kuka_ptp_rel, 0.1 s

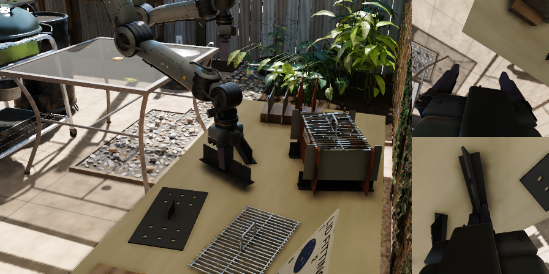R joints 16 8 34 58 9 -76 9, 435 -514 43, 0 0 -100, -79 -62 0, 7. L joints 7 -2 -18 99 0 -107 18, 450 111 217, 0 0 -100, 0 -100 0, 94. Torso joints 618. Base. Camera 377 -1719 661, 0 91 -40, 100 0 0

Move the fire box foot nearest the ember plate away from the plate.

R: PTP_REL {A1 -2.26, A2 -1.42, A3 -0.92, A4 3.44, A5 -0.86, A6 -0.84, A7 -1.24}
R: GRIP(0.2)
